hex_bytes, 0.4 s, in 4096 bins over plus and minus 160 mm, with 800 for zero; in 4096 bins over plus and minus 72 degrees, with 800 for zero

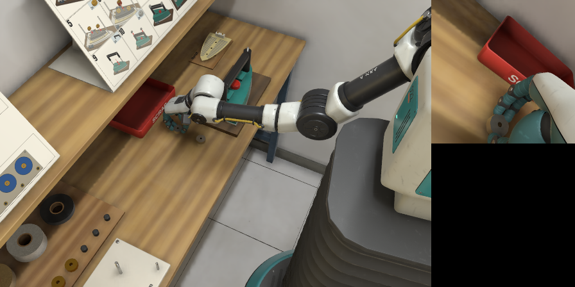R -110 1011 842, 1 100 -1, -90 1 44, 21, tips 16 28 124, 23 65 125, 6 64 125, -10 43 56, -22 42 51. Base. Camera 1035, 1 79 61, 100 -1 0

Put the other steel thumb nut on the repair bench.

800803844800800800EDB800800800800800800800800800800800800800800800800800800
